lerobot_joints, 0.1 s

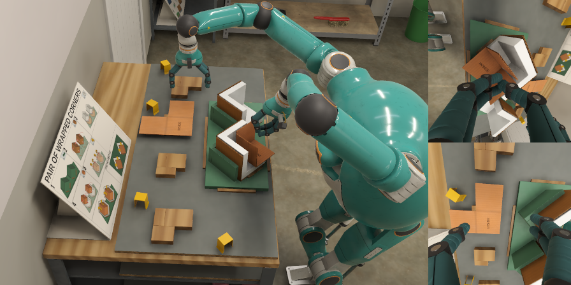R joints 108 82 -72 84 -79 100 31, 541 -378 186, -4 -3 -100, -100 5 4, 105, tips 0 -61 146, 12 60 147, -12 61 146. L joints 153 31 -94 118 -81 63 114, 347 -111 193, 35 -16 -93, 93 -5 36, 0, tips 0 5 143, 12 -3 146, -12 -2 146. Torso joints 407. Base. Camera 687 930 1228, -13 -69 -71, -99 15 4
{"right_j1.pos": 108.3, "right_j2.pos": 81.6, "right_j3.pos": -71.7, "right_j4.pos": 83.6, "right_j5.pos": -79.5, "right_j6.pos": 99.7, "right_j7.pos": 30.5, "right_grip.pos": 83, "right_thumb_x.pos": 0.0, "right_thumb_y.pos": -61.5, "right_thumb_z.pos": 145.7, "right_index_x.pos": 11.5, "right_index_y.pos": 60.1, "right_index_z.pos": 147.0, "right_middle_x.pos": -11.5, "right_middle_y.pos": 60.6, "right_middle_z.pos": 146.4, "left_j1.pos": 153.3, "left_j2.pos": 31.1, "left_j3.pos": -93.7, "left_j4.pos": 118.1, "left_j5.pos": -81.4, "left_j6.pos": 62.5, "left_j7.pos": 114.2, "left_grip.pos": 0, "left_thumb_x.pos": 0.0, "left_thumb_y.pos": 5.3, "left_thumb_z.pos": 143.1, "left_index_x.pos": 11.5, "left_index_y.pos": -3.4, "left_index_z.pos": 146.0, "left_middle_x.pos": -11.5, "left_middle_y.pos": -2.1, "left_middle_z.pos": 145.5, "t1.pos": 406.9, "forward.pos": 0.0, "left.pos": 0.0, "turn_left.pos": 0.0}

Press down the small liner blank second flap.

{"right_j1.pos": 104.2, "right_j2.pos": 80.3, "right_j3.pos": -73.4, "right_j4.pos": 78.2, "right_j5.pos": -81.6, "right_j6.pos": 94.8, "right_j7.pos": 29.3, "right_grip.pos": 83, "right_thumb_x.pos": 0.0, "right_thumb_y.pos": -61.5, "right_thumb_z.pos": 145.5, "right_index_x.pos": 11.5, "right_index_y.pos": 60.5, "right_index_z.pos": 146.9, "right_middle_x.pos": -11.5, "right_middle_y.pos": 60.8, "right_middle_z.pos": 146.3, "left_j1.pos": 151.6, "left_j2.pos": 24.0, "left_j3.pos": -92.7, "left_j4.pos": 114.9, "left_j5.pos": -84.4, "left_j6.pos": 68.1, "left_j7.pos": 113.5, "left_grip.pos": 0, "left_thumb_x.pos": 0.0, "left_thumb_y.pos": 6.2, "left_thumb_z.pos": 143.5, "left_index_x.pos": 11.5, "left_index_y.pos": -3.9, "left_index_z.pos": 145.6, "left_middle_x.pos": -11.5, "left_middle_y.pos": -3.2, "left_middle_z.pos": 145.9, "t1.pos": 407.4, "forward.pos": 0.1, "left.pos": 0.1, "turn_left.pos": 0.0}
